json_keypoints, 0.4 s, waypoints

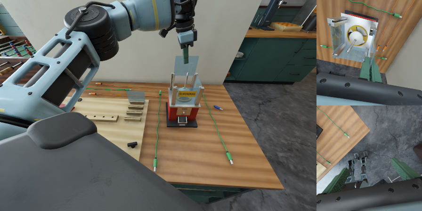R 378 -281 406, -1 1 -100, 0 -100 -1, 110. L 657 211 294, 11 -18 -98, 86 52 0, 2. Base. Head 32 45. Camera 154 43 521, 60 37 -71, 53 -85 0
{"right": {"points": [379.1, -281.7, 525.5, 377.9, -215.9, 406.0, 378.3, -345.9, 405.1]}, "left": {"points": [644.0, 232.2, 411.5, 666.6, 216.3, 294.2, 647.6, 204.8, 294.2]}, "base": [0.0, 0.0, 0.000], "head": [0.560, 0.789]}

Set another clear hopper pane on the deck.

{"right": {"points": [379.4, -281.3, 525.4, 378.1, -215.6, 405.8, 378.6, -345.6, 405.0]}, "left": {"points": [643.6, 232.9, 346.4, 665.4, 216.4, 229.1, 648.1, 205.9, 229.1]}, "base": [0.1, -0.1, 0.000]}
